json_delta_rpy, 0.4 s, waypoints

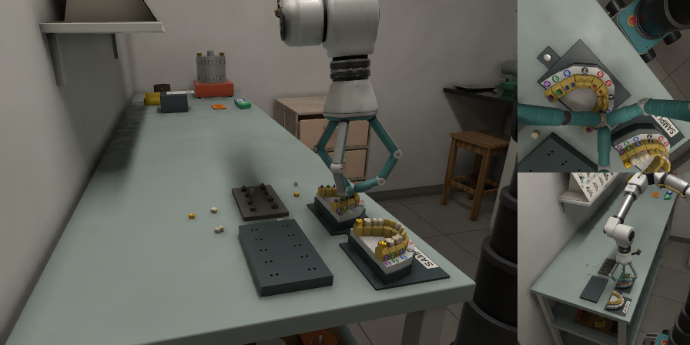R 366 -6 40, -5 11 -99, -36 92 12, 8, tips 0 -10 167, 9 5 167, -9 6 167. Base. Camera 606 518 311, -15 -92 -36, -99 16 -1

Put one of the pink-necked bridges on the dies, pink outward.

{"arm": {"position": {"x": 1.4, "y": -0.9, "z": -9.4}, "rotation": {"roll": 0.3, "pitch": 0.2, "yaw": -0.3}, "grip": 0.00, "thumb": {"thumb_x": 0.0, "thumb_y": 1.9, "thumb_z": -0.9}, "index": {"index_x": -3.9, "index_y": -2.0, "index_z": -2.4}, "middle": {"middle_x": 3.9, "middle_y": -2.3, "middle_z": -2.2}}, "base": {"forward": -0.1, "left": 0.1, "turn_left": 0.0}}
